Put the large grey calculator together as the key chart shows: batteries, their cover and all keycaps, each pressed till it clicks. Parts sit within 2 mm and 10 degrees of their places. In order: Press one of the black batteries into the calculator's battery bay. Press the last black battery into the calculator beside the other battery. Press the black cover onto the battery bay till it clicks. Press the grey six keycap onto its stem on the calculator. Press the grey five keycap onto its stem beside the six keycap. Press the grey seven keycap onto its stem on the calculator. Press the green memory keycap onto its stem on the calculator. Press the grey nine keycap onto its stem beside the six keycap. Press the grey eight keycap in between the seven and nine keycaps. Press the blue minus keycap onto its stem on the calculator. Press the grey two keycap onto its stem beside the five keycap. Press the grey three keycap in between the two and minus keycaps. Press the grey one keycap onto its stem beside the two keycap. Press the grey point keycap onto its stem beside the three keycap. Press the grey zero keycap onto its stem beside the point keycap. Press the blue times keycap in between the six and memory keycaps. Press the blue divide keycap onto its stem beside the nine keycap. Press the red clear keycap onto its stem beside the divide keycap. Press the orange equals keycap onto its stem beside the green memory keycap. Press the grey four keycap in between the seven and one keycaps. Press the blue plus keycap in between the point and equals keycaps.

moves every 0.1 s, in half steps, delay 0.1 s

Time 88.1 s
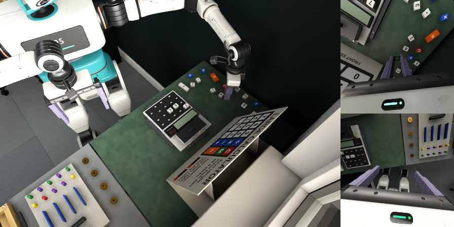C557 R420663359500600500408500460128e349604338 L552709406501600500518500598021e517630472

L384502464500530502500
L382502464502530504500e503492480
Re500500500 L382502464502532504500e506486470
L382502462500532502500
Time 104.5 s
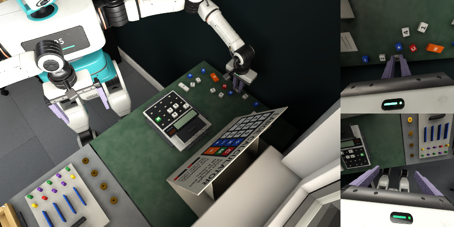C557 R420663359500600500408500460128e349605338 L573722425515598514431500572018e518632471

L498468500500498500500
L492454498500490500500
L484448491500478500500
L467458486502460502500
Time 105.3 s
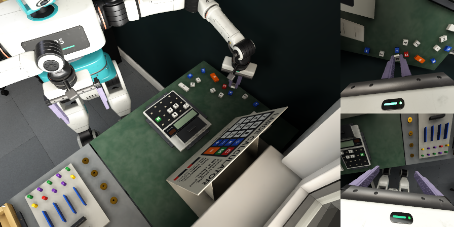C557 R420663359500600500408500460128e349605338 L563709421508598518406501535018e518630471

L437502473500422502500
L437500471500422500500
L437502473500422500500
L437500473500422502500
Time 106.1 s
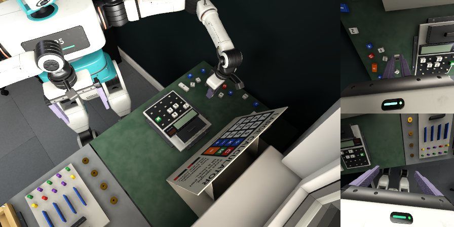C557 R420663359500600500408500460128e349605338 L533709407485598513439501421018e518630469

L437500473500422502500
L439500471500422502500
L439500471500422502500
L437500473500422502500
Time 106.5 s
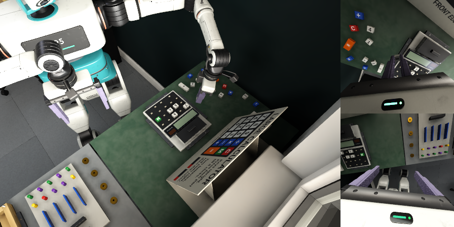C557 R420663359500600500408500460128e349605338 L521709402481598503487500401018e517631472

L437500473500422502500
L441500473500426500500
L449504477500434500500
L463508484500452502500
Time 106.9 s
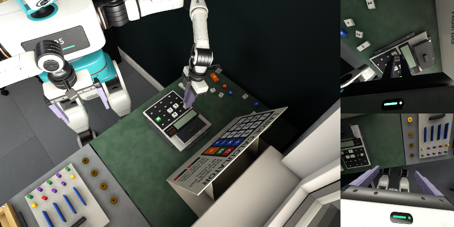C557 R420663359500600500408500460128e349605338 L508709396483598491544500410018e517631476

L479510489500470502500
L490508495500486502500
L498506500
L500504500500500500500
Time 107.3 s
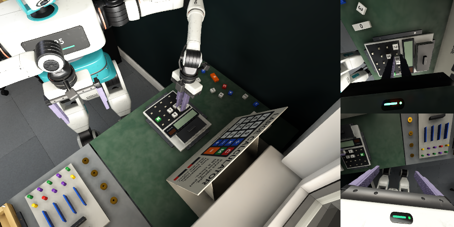C557 R420663359500600500408500460128e349605338 L502711393485598487565500424018e517632476

L500502500
hold
hold
L502510502
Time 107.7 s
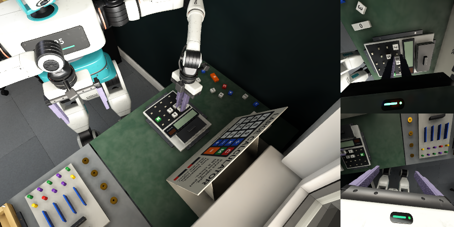C557 R420663359500600500408500460128e349605338 L502711393485598487565500424018e517632476

L502522502
L500522502
L500518500
L500516500
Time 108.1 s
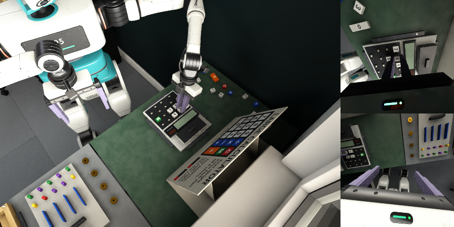C557 R420663359500600500408500460128e349605338 L502715394485598487565500424018e517632476

L500516498
L500520500
L500524500
L500516500
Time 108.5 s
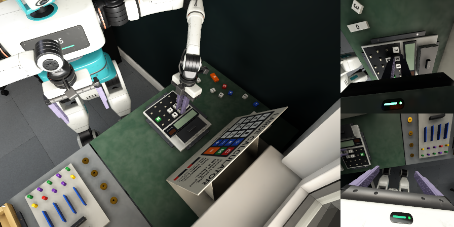C557 R420663359500600500408500460128e349605338 L502717394485598487565500424018e517632475

L500508500
L500506500
hold
hold
hold
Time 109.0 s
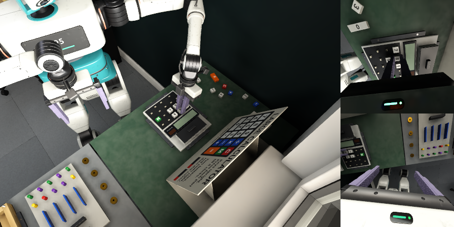C557 R420663359500600500408500460128e349605338 L502717394485598487565500424018e517633475

L500506500500500500510
L500506500500500500505
hold
hold
L498504504
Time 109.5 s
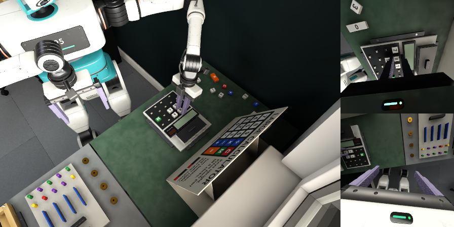C557 R420663359500600500408500460128e349605338 L502717393485598487565500424024e517632475

L498492504
L498478504
L504464500
L510462501502500498512
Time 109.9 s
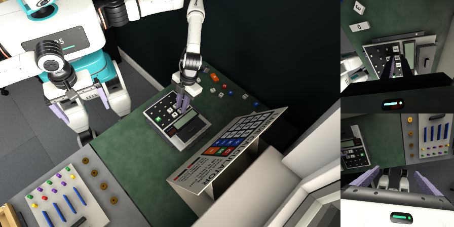C557 R420663359500600500408500460128e349605338 L502713394485598487565500424023e517632476

L534474502504502496500
L560490505506502492500
L588498509511504489500
L608500512513506485500
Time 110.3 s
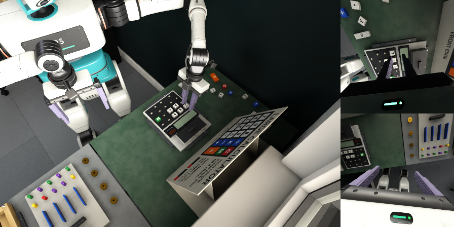C557 R420663359500600500408500460128e349605338 L512709395489599491564500423035e517632476

L616502512513504483500
L618502512513504483500
Re500500500 L620500512513504483500e506490462
L622500512513504481500e506490458
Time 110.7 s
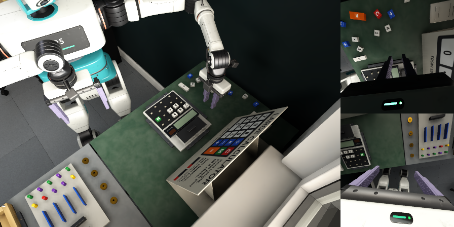C557 R420663359500600500408500460128e349605338 L538709397500600501561501421035e518631469

L622500512513506479500e504492454
L619502514513506481500
L620500512513504481500
L620502512513504481500
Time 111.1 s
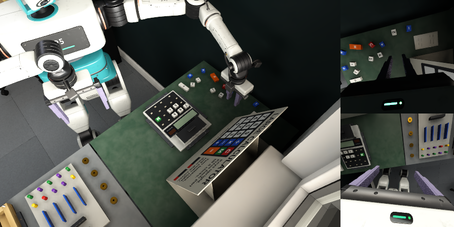C557 R420663359500600500408500460128e349605338 L564709400513599511559501419035e519629459

L614508510511506481500
L602514509509506482500
L574520508507504484500
L546522504505502488500
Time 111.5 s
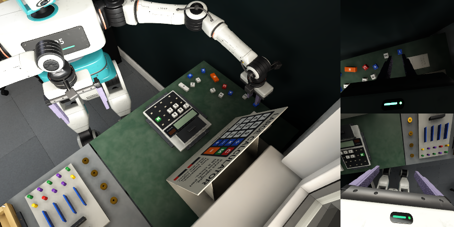C557 R420663359500600500408500460128e349605338 L587711402525595518556501417035e518632444

L524518501
L508512498
L502506498
hold
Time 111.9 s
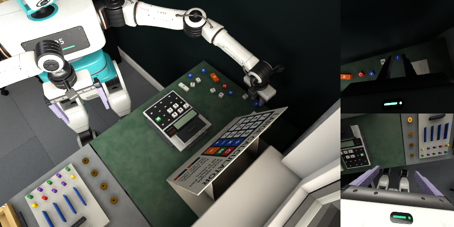C557 R420663359500600500408500460128e349605338 L591714402528594519555500417035e517635439

hold
L502514500
L502526500
L500530498
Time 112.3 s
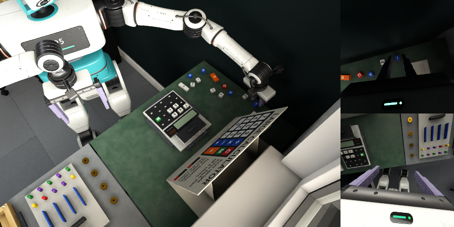C557 R420663359500600500408500460128e349605338 L591716403529594519555500417035e517636438

L500526498
L500518500
hold
L500502500
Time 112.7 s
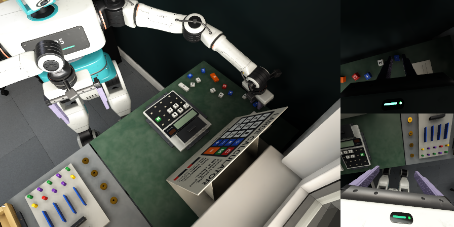C557 R420663359500600500408500460128e349605338 L591721402528594519555500417035e516639436

L500502500500500500465
hold
hold
hold
hold
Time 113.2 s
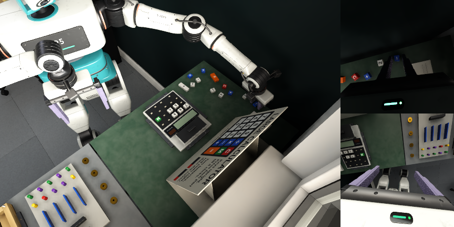C557 R420663359500600500408500460128e349605338 L591722402529594519555500417035e516639436

L500500500
hold
hold
L500484500
L500468500
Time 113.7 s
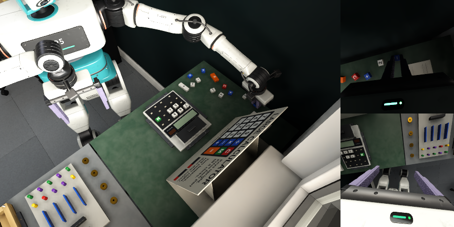C557 R420663359500600500408500460128e349605338 L591722402528594519555500417018e516639436

L494454496500510500500
L482450491500522500500
L469458484500542500500
L453474477500562502500
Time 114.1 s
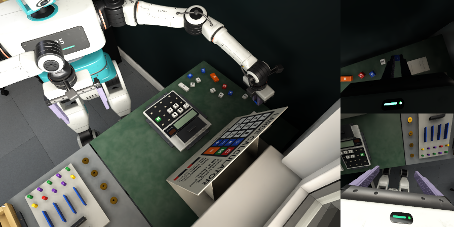C557 R420663359500600500408500460128e349605338 L589711401531594515544500410018e519632448

L443488473500576502500
L439496471500582502500
L435500473500584502500e493496566
L433502474500584502500
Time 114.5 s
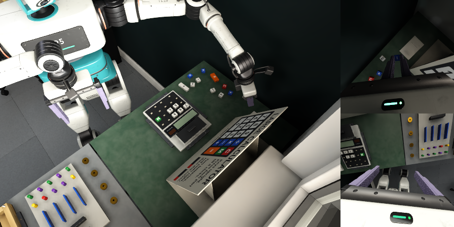C557 R420663359500600500408500460128e349605338 L578709396535594499495500400018e519631461

L433502476500584502500
L435502477500584500500
L433500478500584502500
L433500482500584502500
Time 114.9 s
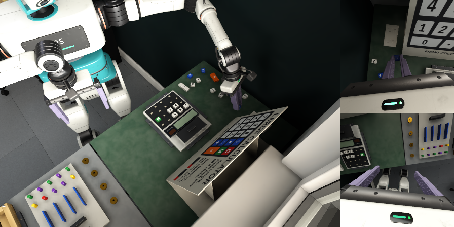C557 R420663359500600500408500460128e349605338 L563709390527594478436501423018e517631473

L433500484500584502500
L433502486500586500500
L431500486500586500500
L430500490500584502500
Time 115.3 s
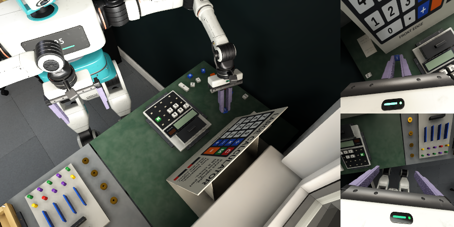C557 R420663359500600500408500460128e349605338 L548709387508594467403501477018e516632478

L430500492500584502500
L430500494500584500500
L430500496500580500500
Re498500500 L432500498500572500500e507492474
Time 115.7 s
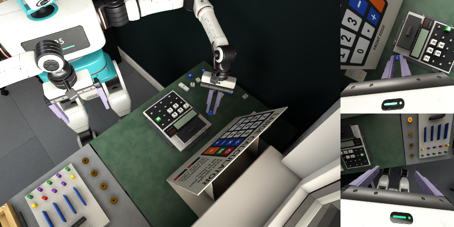C557 R420663359500600500408500460128e349605338 L531709385484594470412500547018e517632475

L432500502500554500500
L432500502500534500500
L432502506502516500500
L432500506
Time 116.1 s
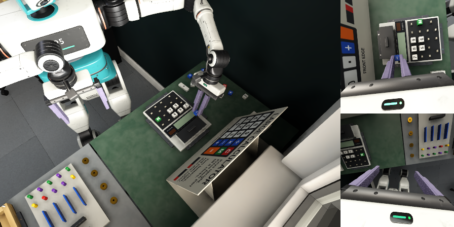C557 R420663359500600500408500460128e349605338 L517709385475594477433501574018e517631473

L431500508
L433500510500500502500
L433500512
L433500514
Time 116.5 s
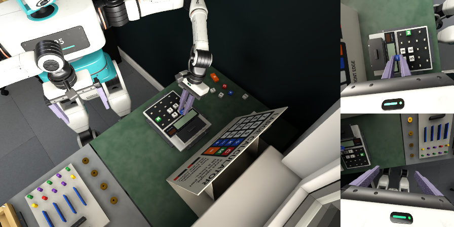C557 R420663359500600500408500460128e349605338 L502709387475594478434500575018e516632476

L433500516
L435500517
L439500517
L445502517
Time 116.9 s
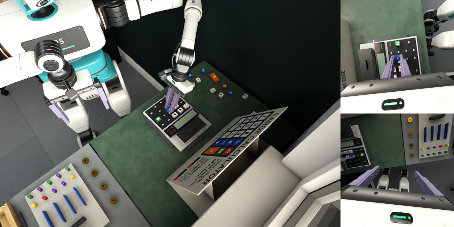C557 R420663359500600500408500460128e349605338 L488709391475594478434500575018e516632479

L459508514
L476510509
L490508503
L498506500
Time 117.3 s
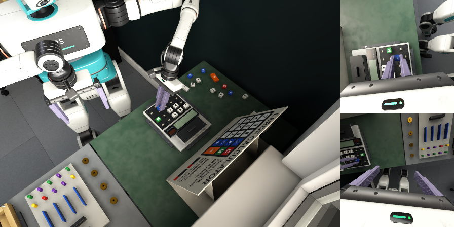C557 R420663359500600500408500460128e349605338 L478710394474594478434500575018e515633480

L500504500
hold
hold
L500510502
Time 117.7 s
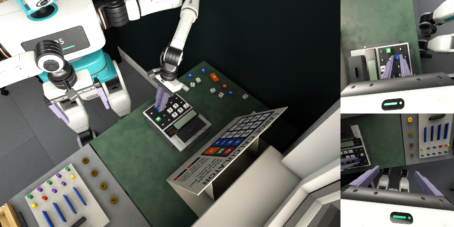C557 R420663359500600500408500460128e349605338 L478711394474594478434500576018e515633480

L502522502
L502522502
L502516500
L500516498
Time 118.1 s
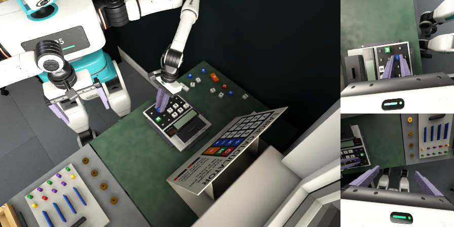C557 R420663359500600500408500460128e349605338 L478715394474594478435500576018e515633480

L498518500
L498518498
L496522498
L498514500
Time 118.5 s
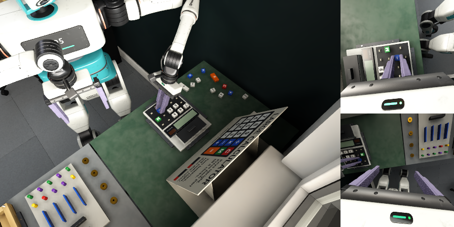C557 R420663359500600500408500460128e349605338 L478716394474594477434500576018e516633479

L498506500
hold
L498504500
hold
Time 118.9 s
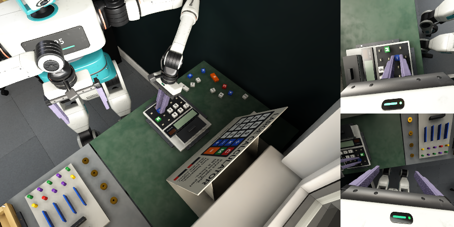C557 R420663359500600500408500460128e349605338 L478716394475594478435500576018e516633479

hold
L498504500500500500510
L498504500500500500505
hold
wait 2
